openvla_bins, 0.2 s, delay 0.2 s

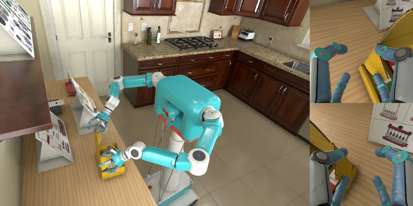R -375 173 1254, -46 86 -23, -28 10 96, 66, tips 0 -39 123, 40 0 123, 0 40 123, -41 0 123. L -261 317 1053, -83 41 38, -38 -91 15, 65, tips 0 39 123, 40 0 123, 0 -40 123, -41 0 123. Base. Camera 1029, 9 -83 -55

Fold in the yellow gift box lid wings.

122 121 134 136 115 132 133 128 128 128 128 128 128 128 128 128 129 128 128 131 132 118 116 134 135 125 128 126 128 125 128 128 128 131 128 134 128 128 128 128 128
